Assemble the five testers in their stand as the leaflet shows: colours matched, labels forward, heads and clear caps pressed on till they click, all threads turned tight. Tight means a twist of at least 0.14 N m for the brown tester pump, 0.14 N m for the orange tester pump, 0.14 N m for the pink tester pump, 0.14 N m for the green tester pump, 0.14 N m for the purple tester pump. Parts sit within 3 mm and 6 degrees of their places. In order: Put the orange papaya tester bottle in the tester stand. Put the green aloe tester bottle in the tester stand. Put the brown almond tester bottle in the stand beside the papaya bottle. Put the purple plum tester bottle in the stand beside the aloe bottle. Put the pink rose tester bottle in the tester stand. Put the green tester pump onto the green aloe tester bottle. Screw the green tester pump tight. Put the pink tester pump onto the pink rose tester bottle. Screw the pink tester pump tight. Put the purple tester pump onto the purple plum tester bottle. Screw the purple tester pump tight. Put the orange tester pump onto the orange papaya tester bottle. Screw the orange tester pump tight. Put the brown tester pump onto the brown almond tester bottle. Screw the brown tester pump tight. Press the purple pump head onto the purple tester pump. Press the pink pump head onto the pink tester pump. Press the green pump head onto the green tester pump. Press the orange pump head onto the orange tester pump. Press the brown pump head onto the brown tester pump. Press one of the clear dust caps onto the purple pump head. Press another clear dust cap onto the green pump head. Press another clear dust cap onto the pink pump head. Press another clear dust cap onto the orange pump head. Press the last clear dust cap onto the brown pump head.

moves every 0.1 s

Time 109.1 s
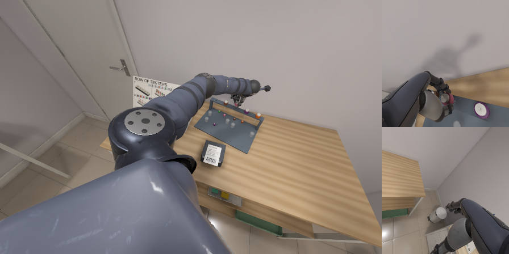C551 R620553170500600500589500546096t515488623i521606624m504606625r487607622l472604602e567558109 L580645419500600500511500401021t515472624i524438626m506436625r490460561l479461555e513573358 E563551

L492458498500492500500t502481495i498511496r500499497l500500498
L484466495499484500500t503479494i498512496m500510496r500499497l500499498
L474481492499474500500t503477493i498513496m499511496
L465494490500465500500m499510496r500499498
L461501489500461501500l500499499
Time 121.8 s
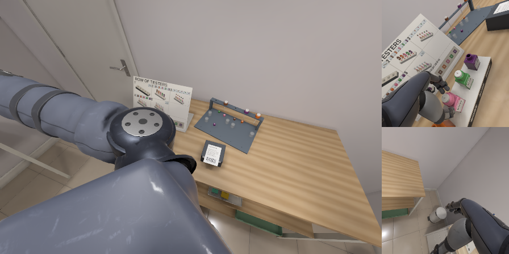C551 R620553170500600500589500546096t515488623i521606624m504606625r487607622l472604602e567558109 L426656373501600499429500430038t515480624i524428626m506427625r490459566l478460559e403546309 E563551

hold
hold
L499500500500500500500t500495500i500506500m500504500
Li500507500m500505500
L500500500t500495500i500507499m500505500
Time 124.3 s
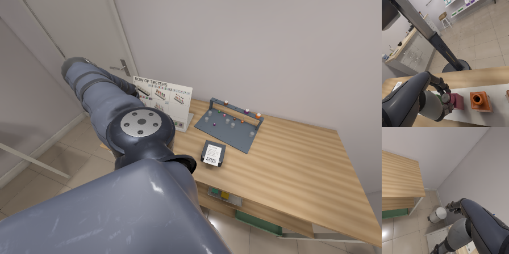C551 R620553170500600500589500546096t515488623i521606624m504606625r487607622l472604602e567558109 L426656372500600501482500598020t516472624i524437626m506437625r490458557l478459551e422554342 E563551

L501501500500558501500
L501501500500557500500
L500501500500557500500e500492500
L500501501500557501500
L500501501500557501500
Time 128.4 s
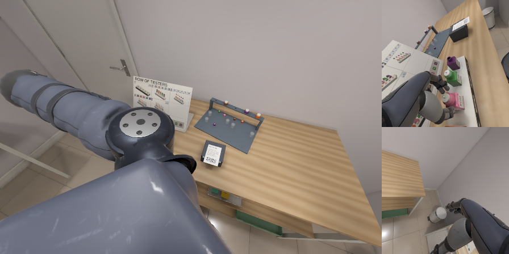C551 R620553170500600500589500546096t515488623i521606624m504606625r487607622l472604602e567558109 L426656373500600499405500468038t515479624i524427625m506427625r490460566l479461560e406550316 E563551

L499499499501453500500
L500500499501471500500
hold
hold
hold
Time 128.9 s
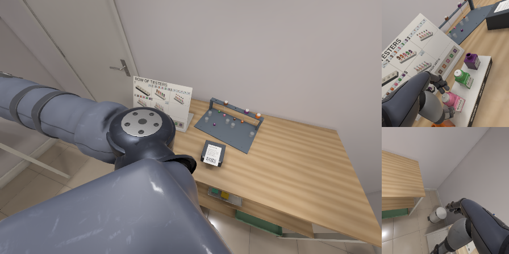C551 R620553170500600500589500546096t515488623i521606624m504606625r487607622l472604602e567558109 L426656373500600500429500430038t515479624i524427625m506427625r490460566l479461560e403547309 E563551

Lt500495500i499504500m500505500
L500499499500500500500
hold
Lt499496500i500504500m500505500
Lt499496500m500505500
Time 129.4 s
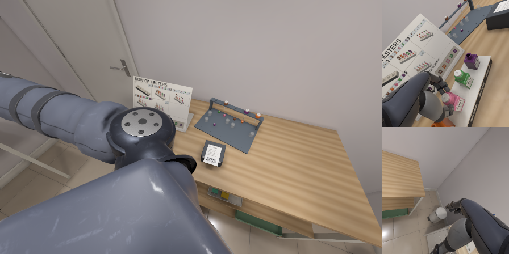C551 R620553170500600500589500546096t515488623i521606624m504606625r487607622l472604602e567558109 L426656372500600500429500430028t515474624i523431625m506432625r490460566l479461560e403547308 E563551

Li500503500
Lt500501500i500504500m500499500
hold
Lt501494499i500501500m500503499
Lt502481495i499505498m500509497r500500498l500500498
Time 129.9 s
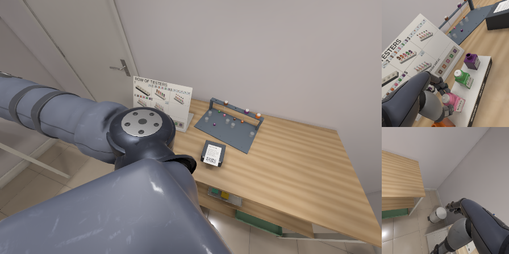C551 R620553170500600500589500546096t515488623i521606624m504606625r487607622l472604602e567558109 L426656372500600500429500430025t515474625i524435625m506434625r490460566l479461560e403547308 E563551

Lt502479494i499506498m499510497r500500497
Lt502479493i499509497m499511496l501500497
L500501501500508500500t502479493i499510497r500500497
L500502501500522500500r500500497l501499498
L500502501500536500500t501480494m500511496l500500498e506512519
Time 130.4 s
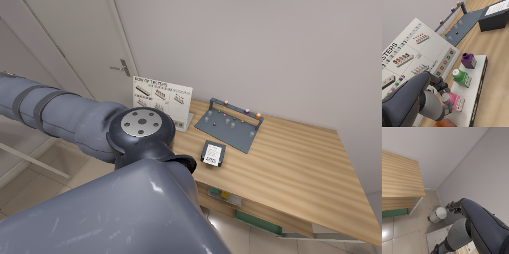C551 R620553170500600500589500546096t515488623i521606624m504606625r487607622l472604602e567558109 L426656373500600500419500441021t516471624i524435625m506435625r490460562l479460556e403548311 E563551

L500502500500547501500t500477492i498511497m500512495r500500497l500500498
L500502500499553501500t500474490i498513496m500513494l500500498
L500502501499555500500t501471489i498514496m500515494r500499497l500499498
Re500500501 L500502501499556500500m500514494l500499498e522514539
L500501500500556501500l500499498
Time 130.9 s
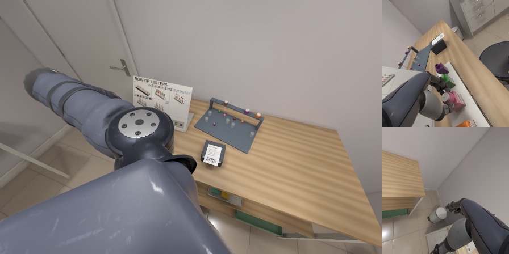C551 R620553170500600500589500546096t515488623i521606624m504606625r487607622l472604602e567558109 L426656373500600501402500520020t516470624i524435625m506436625r491459558l479460553e411555328 E563551

L500501500500556501500r499499498
L500502500499556501500
L500502500499556501500e523499526
L500502500499555501500t500471488r500498499l500499499
L500502500499555500500
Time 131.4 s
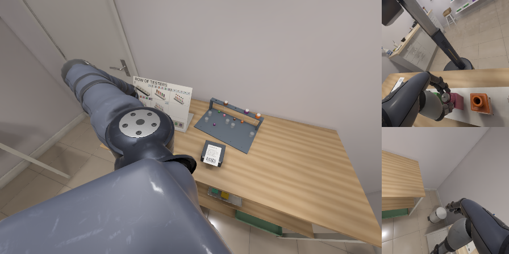C551 R620554170500600500589500546096t515488623i521606624m504606625r487607622l472604602e567559109 L426657373500600500475500597020t516470624i524435625m506436625r490458556l478459551e423555342 E563551

L500502500500556500500e509492508
L500502500500556500500
L500501500500556501500e499490498
L500502500500556501500
L500502500500556500500e495488494
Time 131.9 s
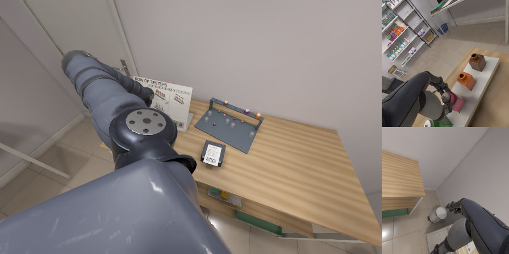C551 R620553170500600500589500546096t515488623i521606624m504606625r487607622l472604602e567558109 L426657373500600500569500572020t516470624i524435625m506435625r490457555l478458551e424549344 E563551

L500502500500555500500
L500502500500555500500e492486490
L500502499500554500500
L500502500500551500500t500472489i498514495
L500502500500542500500e494487491
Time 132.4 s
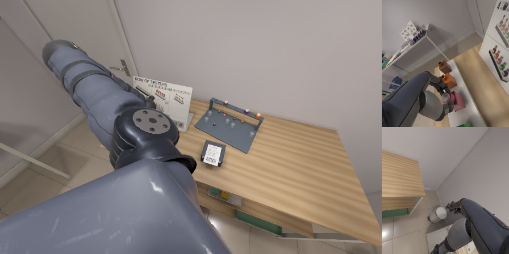C551 R620553170500600500589500546096t515488623i521606624m504606625r487607622l472604602e567558109 L426657373500600500600500492020t518470624i524435625m506436625r490457555l478458551e421542339 E563551

L501502500500530499500
L501502501500517499500t494472489m500512495
L501502501500508500500
Lt491472488
hold
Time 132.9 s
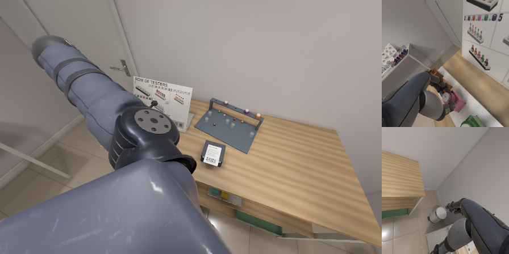C551 R620554170500600500589500546096t515488623i521606624m504606625r487607622l472604602e567559109 L426657373499600500590501456019t521470624i524435625m506437624r490457555l478458551e420540337 E563551

hold
L501501501t495485496i499507498m500506498
Lt501500500i500501500m500501500
L500500501t501502500i500499500m500499500
L500498501t500502500i500497500m500497500
L501488501t499503500i500496500m500495500
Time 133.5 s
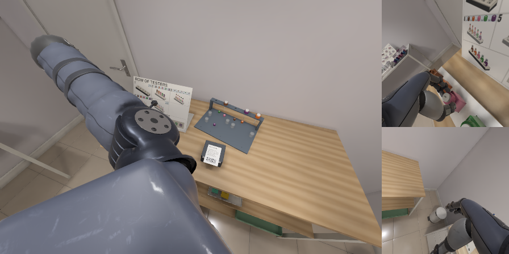C551 R620554170500600500589500546096t515488623i521606624m504606625r487607622l472604602e567559109 L426657372500600500590500456024t522473624i524433625m506436625r490457555l478458551e420539337 E563551

L503478500t497506500i500493500m500492500r500501502l500501501
L514474502500503500500t496506500i500495500r500504504l501503503
L529477505500508500500t495504500i500498500r500501505l500502504e498493494
L542485509500511500500r500501503l501502506e503502504
L550494511500513500500m501499500r500500506e508509514
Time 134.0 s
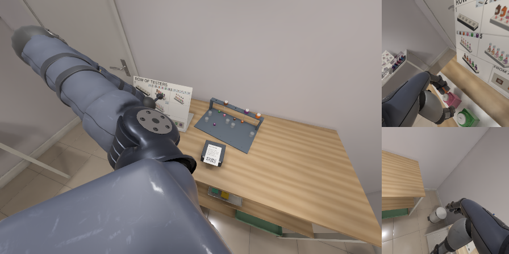C551 R620553170500600500589500546096t515488623i521606624m504606625r487607622l472604602e567558109 L437645375499600500585500447036t516479624i524427625m506428625r490459560l478460555e418534334 E563551

L554499512500514499500t499500500l501500504e513513520
L554499512500514499500r500501505l500500502e515515521
L553498512500514500500t499500500r500500502l500500502e516516521
L553498511500514500500e518518521
L554498510500514500500e518519520
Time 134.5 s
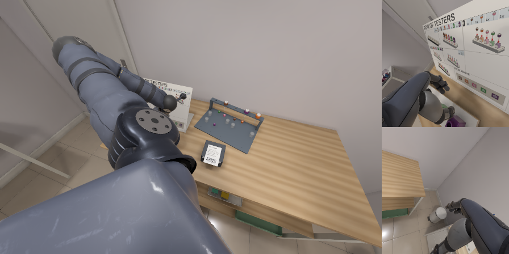C551 R620553170500600500589500546096t515488623i521606624m504606625r487607622l472604602e567558109 L465645381500600500569500427037t515479624i524428625m507427625r490460566l478461559e426543345 E563551

L554498511500514500500
L553498512500514500500
L553499512500514499500
L553498511501514499500
L553498511501513500500
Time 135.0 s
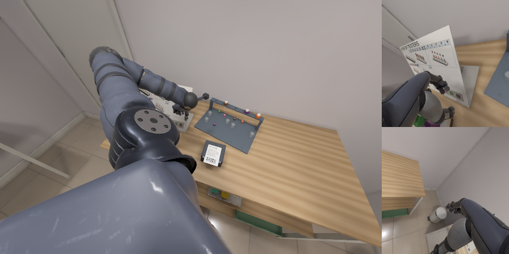C551 R620553170500600500589500546096t515488623i521606624m504606625r487607622l472604602e567558109 L494644387500600500548500412037t515479624i524428625m507427625r490460566l479461560e439552355 E563551

L554498511500513500500
L554498511500514500500
L553498511500514499500
L553498511500514499500
L553497511501514500500
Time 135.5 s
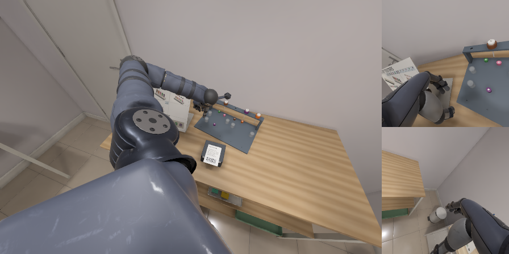C551 R620553170500600500589500546096t515488623i521606624m504606625r487607622l472604602e567558109 L522643393500600499524499403037t515479624i524428625m507427625r490460566l479461560e455562362 E563551

L553498511501514500500e535510509
L553498511500514499500e536509507
L553497512500514499500
L552498511500514500500
L553498511501514500500
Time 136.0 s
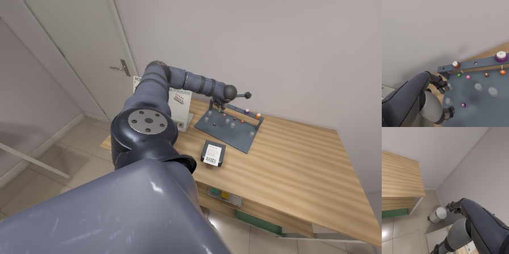C551 R620553170500600500589500546096t515488623i521606624m504606625r487607622l472604602e567558109 L551641400499600499498499400037t515479624i524428625m507427625r490460566l479461560e474567365 E563551

L553498511501514499500
L553498511500514499500
L553498511500513499500
L553498511501513499500
L552499511501514500500
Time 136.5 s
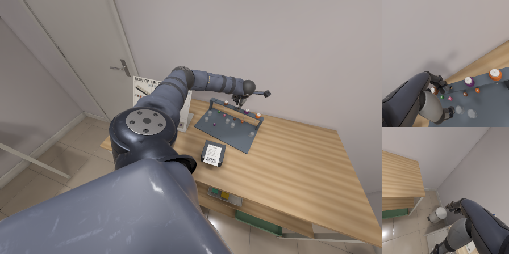C551 R620553170500600500589500546096t515488623i521606624m504606625r487607622l472604602e567558109 L579640406500600499473499404037t515479624i524428625m507427625r490460566l479461560e496571364 E563551

L549500511501513500500
L534508507500509499500
L516516503500504499500
L504513502
hold
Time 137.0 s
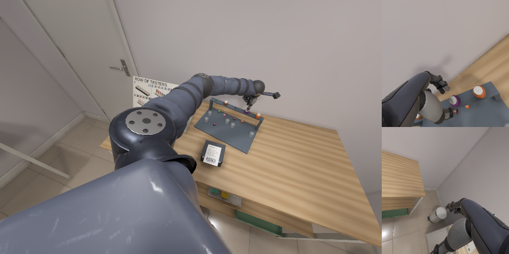C551 R620553170500600500589500546096t515488623i521606624m504606625r487607622l472604602e567558109 L594644409500600499460499408037t515479624i524428625m507427625r490460566l479461560e511575358 E563551

hold
hold
L500510499t500502500i500498500m500498500
L501520499
L501524499
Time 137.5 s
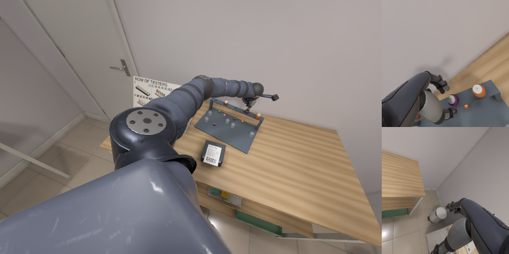C551 R620553170500600500589500546096t515488623i521606624m504606625r487607622l472604602e567558109 L595648409500600500460500408039t515480624i524426625m507426625r490460566l479461560e513577357 E563551

L500520500
L499512501
hold
hold
hold
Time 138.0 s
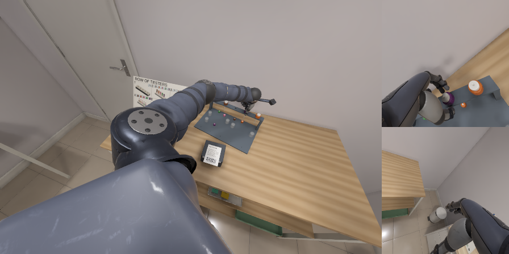C551 R620553170500600500589500546096t515488623i521606624m504606625r487607622l472604602e567558109 L595654409500600500460500408040t515481624i524426625m507425625r490460566l479461560e514579356 E563551

Lt500495500i500505500m500504500
L500500500
Lt500495500m500504500
Lt500496500i500504500m500504500
Lt500497500i500504500m500504500
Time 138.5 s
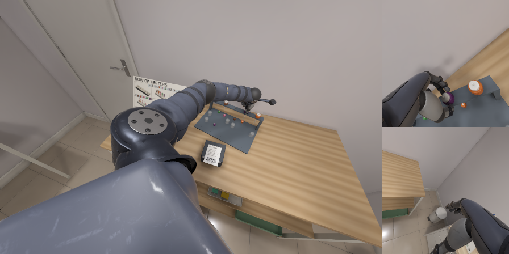C551 R620553170500600500589500546096t515488623i521606624m504606625r487607622l472604602e567558109 L595654409500600500461500408029t515475624i524432625m507431625r490460566l479461560e514579356 E563551

Lt500497500i500504500m500504500
Lt500496500i500505500m500504500
Lm500504500
Lt500501500i499500500m500504500
Lt500496499i499502499m500501500
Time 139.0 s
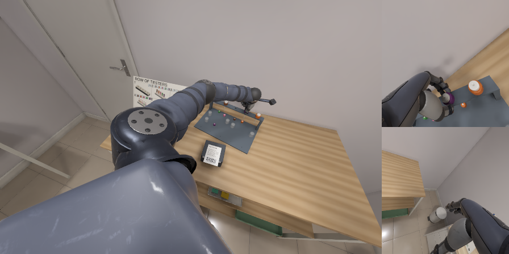C551 R620553170500600500589500546096t515488623i521606624m504606625r487607622l472604602e567558109 L595654409500600500461500408024t515474625i524435626m507436625r490460566l479461560e514579356 E563551

Lt501487496i499506498m499504498r500500498l500500498
Lt502482495i499509498m499506497r500500497l501500497
L500493500
L500482500r500500497l501499497
L500469500t501485496r500500497
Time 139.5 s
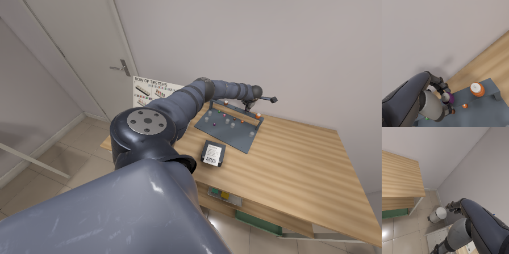C551 R620553170500600500589500546096t515488623i521606624m504606625r487607622l472604602e567558109 L595649409500600500461500408021t515471624i524435626m506436625r490460562l479460556e513578357 E563551

L500460500l501500498
L496457499500497500500r500500497l500500498
L491461497500490500500
L483473494500480500500t502484496i498509497m500507498r500499497l500500498
L475487492500470500500t502482495i498510497m500508497l500499498
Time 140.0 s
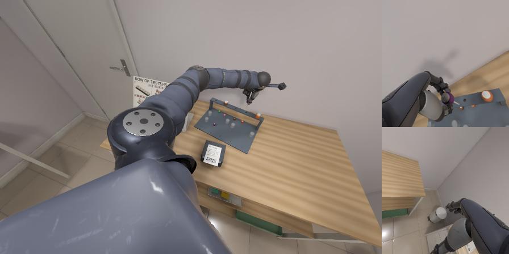C551 R620553170500600500589500546096t515488623i521606624m504606625r487607622l472604602e567558109 L590631407501600500480501402021t514471624i524436625m506436625r491459558l479460553e507569361 E563551

L470498491500464501500t503480494i498512497m500509497
L469501490499462501500t503479493i498512496m500509496r499499498
L468502490499461501500l500499499
L468502489500461501500r499499499
L468502489500461501500
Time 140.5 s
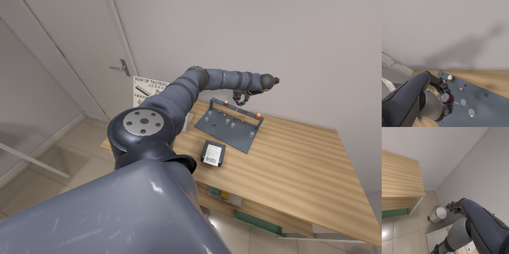C551 R620553170500600500589500546096t515488623i521606624m504606625r487607622l472604602e567558109 L573631402500600501548500412021t515471624i524436625m506436625r490458556l478459551e507569361 E563551

L468501489500461501500r500498499
L468501490500461501500
L468501490499461501500
L468502490499461500500e497496502
L468502490499461500500e495487504
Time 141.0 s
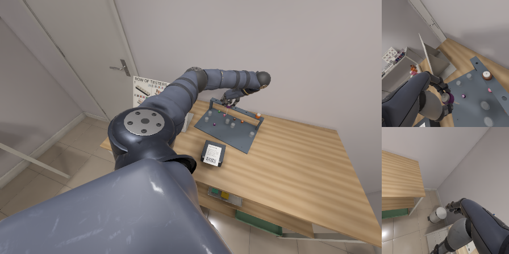C551 R620553170500600500589500546096t515488623i521606624m504606625r487607622l472604602e567558109 L556631396500600501593500464021t515471624i524436625m506436625r490457556l478458551e506570361 E563551

L467501490500461501500e493483505
L467500490499461501500e487486505
L468500490499461500500e481495505
L468501490499461500500e476502505
L467502490499461500500e471504505
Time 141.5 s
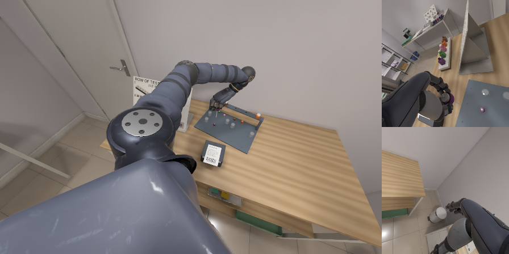C551 R620553170500600500589500546096t515488623i521606624m504606625r487607622l472604602e567559109 L541631391500600500596500526021t515471624i524436625m506436625r490457556l478458551e498566364 E563551

L467501490499461500500e467503505
L467501490499461500500e463501504
L467501490499461500500e460498503
L468501490499461500500
L468501490499461500500
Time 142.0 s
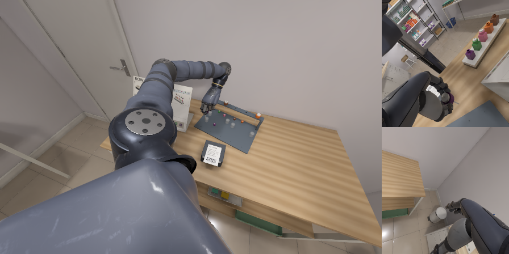C551 R620553170500600500589500546096t515488623i521606624m504606625r487607622l472604602e567558109 L522631385500600500550500586021t515471624i524436625m506436625r490457556l478458551e477565366 E563551

L468501490499460500500
L467500490499460500500
L467500490500461499500
L468501490500461499500
L468501489500461499500
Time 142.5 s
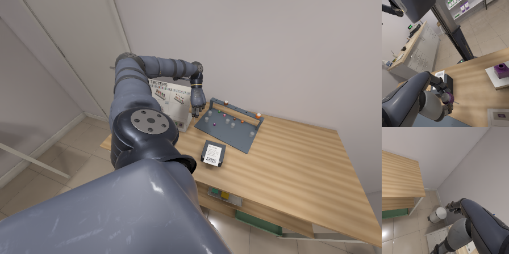C551 R620553170500600500589500546096t515488623i521606624m504606625r487607622l472604602e567558109 L507631380500600500489500599021t515471624i524436625m506436625r490457556l478458551e451558361 E563551

L468501490499461499500
L467500490499461499500
L467500490500461500500e457473469
L467501490500461500500e459477466
L468501490500461499500
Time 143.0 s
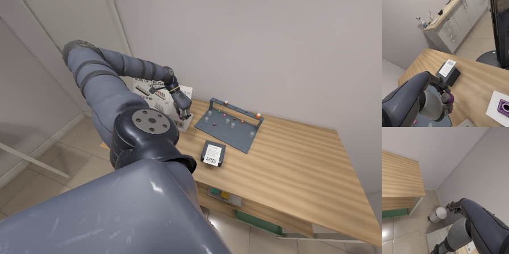C551 R620553170500600500589500546096t515488623i521606624m504606625r487607622l472604602e567559109 L488632374501600500422501563021t515471624i524436625m506436625r490457556l478458551e427545346 E563551

L468500490500461499500
L468500490500462500500
L468500490500462500500
L468500490500462499500e477483458
L468500490500462499500e480485458
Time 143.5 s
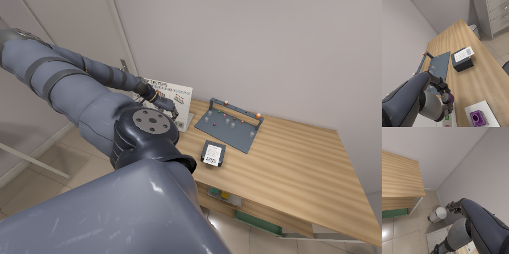C551 R620553170500600500589500546096t515488623i521606624m504606625r487607622l472604602e567558109 L471632369502600500400502496021t515471624i524436625m506436625r490457556l478458551e413533325 E563551

L469501489500462500500e484485460
L473505491500468500500e489490470
L483513494501479500500
L492514498500490500500
L497508500500497500500
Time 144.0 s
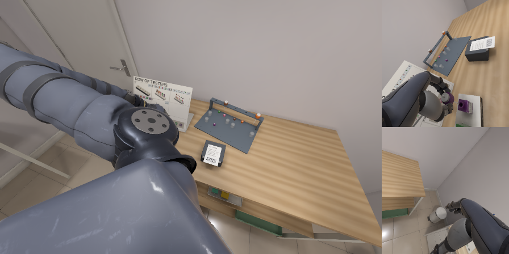C551 R620553170500600500589500546096t515488623i521606624m504606625r487607622l472604602e567558109 L462636366502600501410502456021t515471624i524436625m506436625r490457556l478458551e408531313 E563551

hold
L500500500500500501500
hold
hold
L500505500498500499500
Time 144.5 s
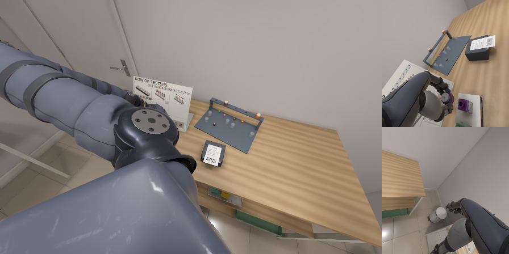C551 R620553170500600500589500546096t515488623i521606624m504606625r487607622l472604602e567558109 L461637366501600501410501456021t515471624i524436625m506436625r490457556l478458551e408531313 E563551

L499512501497500498500
L499523501
L500532500
L500533500
L500527500500500500500
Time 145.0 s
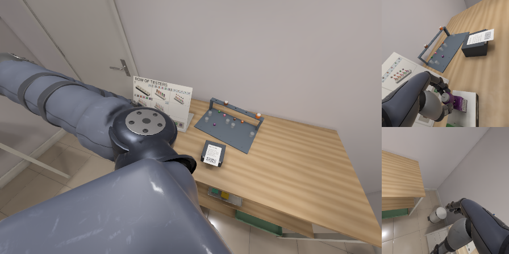C551 R620553170500600500589500546096t515488623i521606624m504606625r487607622l472604602e567558109 L461651366503600498410502456021t515471624i524436625m506436625r490457556l478458551e407542317 E563551

L500515500
Lt502479493
hold
hold
hold
L500501500
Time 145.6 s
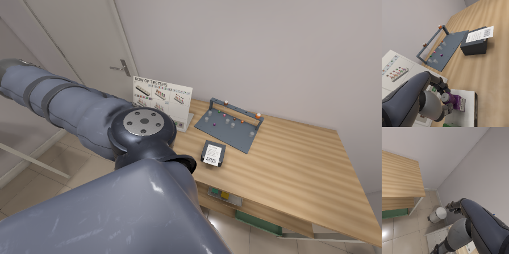C551 R620553170500600500589500546096t515488623i521606624m504606625r487607622l472604602e567558109 L461653366503600498410502456020t514471624i524436625m506436625r490457556l478458551e407545318 E563551

L500502500
L500503500
L500503500
L500503500
L500503500
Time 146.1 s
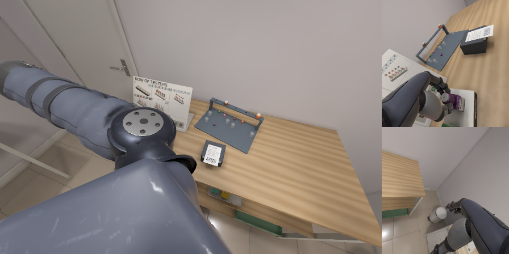C551 R620553170500600500589500546096t515488623i521606624m504606625r487607622l472604602e567558109 L461655366503600498410502456020t514471624i524436625m506436625r490457556l478458551e407546318 E563551

L500505500
L500505500
L500503500
L500501500
hold
hold
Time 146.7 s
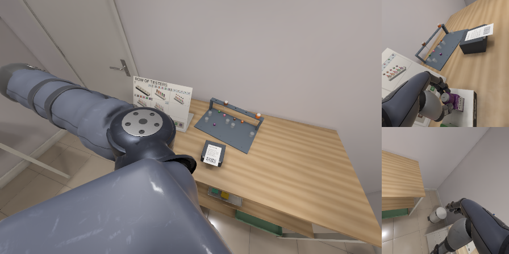C551 R620553170500600500589500546096t515488623i521606624m504606625r487607622l472604602e567558109 L461656366503600498410502456020t514471624i524436625m506436625r490457556l478458551e407548319 E563551

L500501500500515500500
L500501500500532500500e504510510
L500501501500545500500
L500501501499553500500
L501501501499557501500e524511539
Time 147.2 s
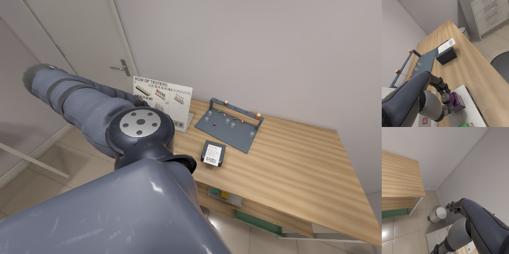C551 R620553170500600500589500546096t515488623i521606624m504606625r487607622l472604602e567558109 L461656366501600497403502524020t514471624i524436625m506436624r490457556l478458551e411552327 E563551

L501501501500558501500
L501501501500558500500
L501501500499557500500e532505536
L501501499500557501500
L500501500500558501500
